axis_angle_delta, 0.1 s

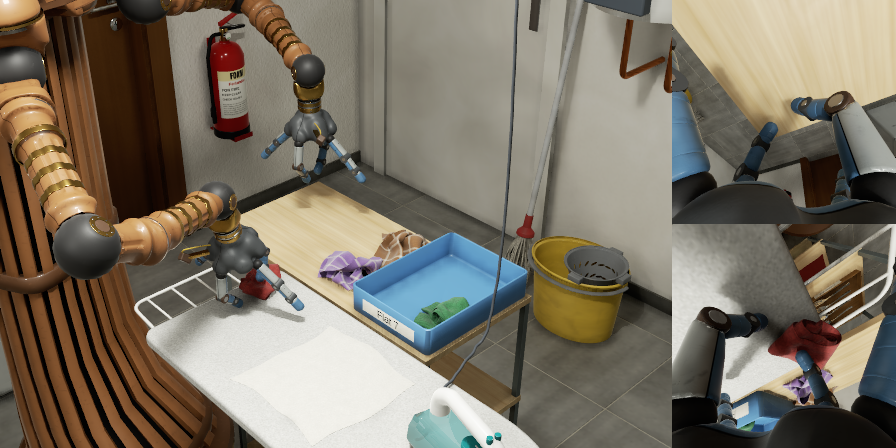R 440 -29 911, 5 30 -95, 25 92 30, 61, tips 0 -42 180, 146 0 157, 0 38 179, -146 0 158. L 417 412 979, 0 0 -100, -15 -99 0, 34, tips 0 27 179, 146 0 157, 0 -27 179, -146 0 158. Base. Camera 1269 -1575 2124, -32 80 -52, 93 36 -2

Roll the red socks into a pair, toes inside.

right position: 0.1 0.2 0.0; rotation: 0.97 -0.08 -0.22 2.2; gripper: 6.2; thumb: 0.0 -0.1 0.2; index: 0.0 0.0 0.0; middle: 0.0 0.0 0.0; ring: -0.1 0.0 0.0
left position: 0.0 0.0 0.0; rotation: 1.00 -0.02 0.07 0.1; gripper: 3.4; index: 0.0 0.0 0.0; middle: 0.0 0.0 0.0; ring: 0.0 0.0 0.0
